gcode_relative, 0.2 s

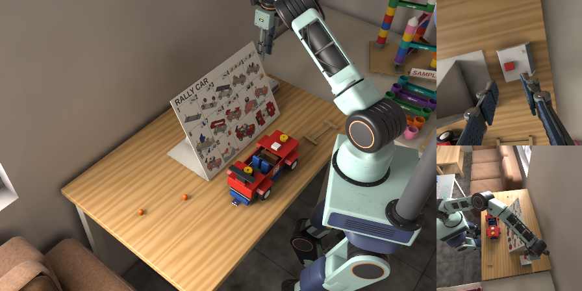R 394 -532 190, 0 0 -100, -37 -93 -1, 40. Base. Camera 192 845 1138, 18 -66 -73, -96 -28 1

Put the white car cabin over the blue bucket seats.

G91 G1 X-0.2 Y-0.1 Z-32.2
